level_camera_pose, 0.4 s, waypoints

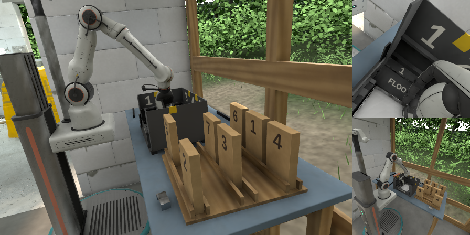R -117 422 1175, 7 97 -23, -25 24 94, 0, tips 21 53 177, 33 74 177, 9 76 177, -14 61 80, -31 59 73. Base. Camera 475, -4 32 95, 99 11 0
R471605544507597477475524594000t500500500i500500500m500500500r500500500l500500500 B500500500

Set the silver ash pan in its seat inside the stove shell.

R471602543507597476475525594008t500497499i500507500m500505499r500499502l501499502
